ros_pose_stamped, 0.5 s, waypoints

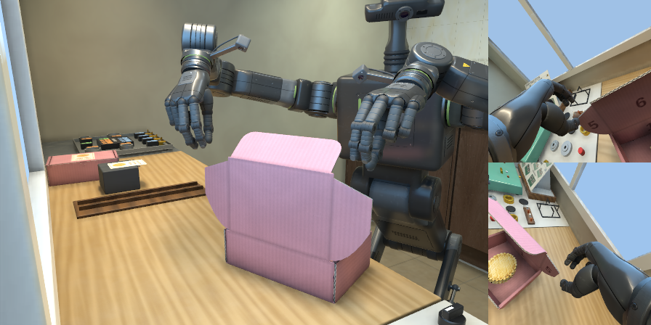R 603 -166 1083, -6 15 -99, 94 35 -1, 30, tips 15 24 124, 24 70 125, 6 70 125, -10 40 66, -21 39 60. L 581 155 1084, 47 -6 -88, -88 -5 -47, 33, tips 15 -22 124, 23 -70 126, 6 -70 125, -10 -40 66, -21 -39 59. Base. Camera 1127 376 1223, -74 -62 -24, -64 77 -3
right_pose: {position: {x: 0.6031, y: -0.1664, z: 1.0827}, orientation: {x: -0.570, y: -0.818, z: -0.042, w: 0.067}}
right_gripper: {position: 0.0304}
right_thumb: {thumb_x: 0.0149, thumb_y: 0.0243, thumb_z: 0.1240}
right_index: {index_x: 0.0240, index_y: 0.0697, index_z: 0.1249}
right_middle: {middle_x: 0.0062, middle_y: 0.0696, middle_z: 0.1253}
right_ring: {ring_x: -0.0101, ring_y: 0.0402, ring_z: 0.0661}
right_little: {little_x: -0.0214, little_y: 0.0389, little_z: 0.0597}
left_pose: {position: {x: 0.5807, y: 0.1546, z: 1.0844}, orientation: {x: -0.699, y: 0.672, z: -0.195, w: 0.147}}
left_gripper: {position: 0.0335}
left_thumb: {thumb_x: 0.0150, thumb_y: -0.0219, thumb_z: 0.1241}
left_index: {index_x: 0.0235, index_y: -0.0704, index_z: 0.1255}
left_middle: {middle_x: 0.0064, middle_y: -0.0704, middle_z: 0.1251}
left_ring: {ring_x: -0.0097, ring_y: -0.0398, ring_z: 0.0660}
left_little: {little_x: -0.0212, little_y: -0.0391, little_z: 0.0592}
base: {forward: 0.0000, left: 0.0000, turn_left: 0.000}

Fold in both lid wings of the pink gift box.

right_pose: {position: {x: 0.6188, y: -0.1333, z: 1.0713}, orientation: {x: -0.691, y: -0.716, z: -0.065, w: 0.081}}
right_gripper: {position: 0.0308}
right_thumb: {thumb_x: 0.0147, thumb_y: 0.0240, thumb_z: 0.1240}
right_index: {index_x: 0.0241, index_y: 0.0698, index_z: 0.1249}
right_middle: {middle_x: 0.0061, middle_y: 0.0698, middle_z: 0.1253}
right_ring: {ring_x: -0.0102, ring_y: 0.0396, ring_z: 0.0661}
right_little: {little_x: -0.0207, little_y: 0.0390, little_z: 0.0597}
left_pose: {position: {x: 0.6069, y: 0.1570, z: 1.0719}, orientation: {x: -0.712, y: 0.694, z: -0.070, w: -0.076}}
left_gripper: {position: 0.0307}
left_thumb: {thumb_x: 0.0146, thumb_y: -0.0232, thumb_z: 0.1243}
left_index: {index_x: 0.0235, index_y: -0.0701, index_z: 0.1250}
left_middle: {middle_x: 0.0064, middle_y: -0.0699, middle_z: 0.1251}
left_ring: {ring_x: -0.0097, ring_y: -0.0405, ring_z: 0.0660}
left_little: {little_x: -0.0214, little_y: -0.0391, little_z: 0.0599}
base: {forward: 0.0001, left: -0.0001, turn_left: 0.000}
